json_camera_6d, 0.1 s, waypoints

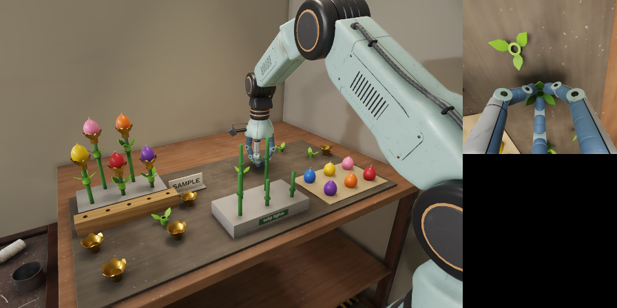R 91 23 958, 2 91 41, 24 -40 88, 11, tips 0 -13 146, 12 7 146, -12 7 145. Base. Camera 452, -2 -91 -41
{"arm": {"position": [0.091, 0.023, 0.958], "rotation": [-0.970, -0.081, 0.229, 0.242, -0.405, 0.882], "gripper": 0.011, "thumb": [0.000, -0.013, 0.146], "index": [0.012, 0.007, 0.146], "middle": [-0.012, 0.007, 0.145]}, "base": [0.000, 0.000, 0.000]}

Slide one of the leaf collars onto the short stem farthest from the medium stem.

{"arm": {"position": [0.091, 0.012, 0.950], "rotation": [-0.971, -0.085, 0.224, 0.239, -0.402, 0.884], "gripper": 0.000, "thumb": [0.000, -0.002, 0.141], "index": [-0.004, -0.002, 0.137], "middle": [0.000, 0.000, 0.138]}, "base": [0.000, 0.000, 0.000]}
